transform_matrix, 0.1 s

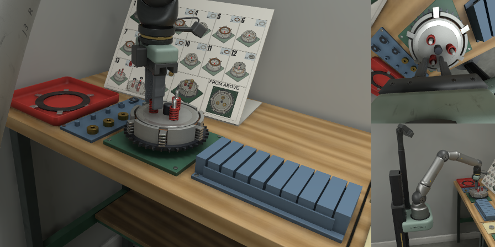R 580 203 90, 0 0 -100, -50 -86 0, 30. Camera 23 -224 372, 77 48 -43, 55 -83 7
matrix: 0.865 -0.502 0.000 0.580 -0.502 -0.865 0.003 0.203 -0.002 -0.002 -1.000 0.090; gripper: 0.030

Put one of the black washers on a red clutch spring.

matrix: 0.865 -0.502 -0.002 0.580 -0.502 -0.865 0.002 0.203 -0.002 -0.001 -1.000 0.098
